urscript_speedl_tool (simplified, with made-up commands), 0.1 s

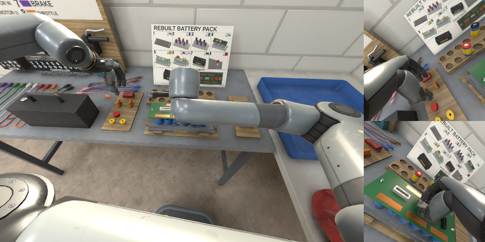R -4 391 378, 1 100 1, 5 -1 100, 14, tips 17 31 123, 25 61 125, 6 62 125, -13 42 57. L -248 331 432, 0 100 -1, -6 -1 -100, 37, tips 17 -20 124, 26 -74 125, 6 -74 124, -13 -40 66. Base. Head 9 52. Camera 495, 0 78 62, 100 0 0

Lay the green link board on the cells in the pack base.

right: speedl(in_tool([0.000, 0.002, 0.007, 0.00, 0.00, 0.00]), a=5)
right: rq_move(254)
right: set_thumb([-0.005, -0.027, 0.025])
right: set_index([0.000, 0.019, 0.006])
right: set_middle([0.000, 0.018, 0.008])
right: set_ring([0.000, 0.000, 0.000])
left: speedl(in_tool([-0.009, 0.034, 0.056, 0.00, 0.00, 0.00]), a=5)
left: rq_move(158)
left: set_thumb([0.000, 0.000, 0.000])
left: set_index([0.000, 0.000, 0.000])
left: set_middle([0.000, 0.000, 0.000])
left: set_ring([0.000, 0.000, 0.000])
set_base([0.000, 0.000, 0.00])
set_head([0.00, 0.00])
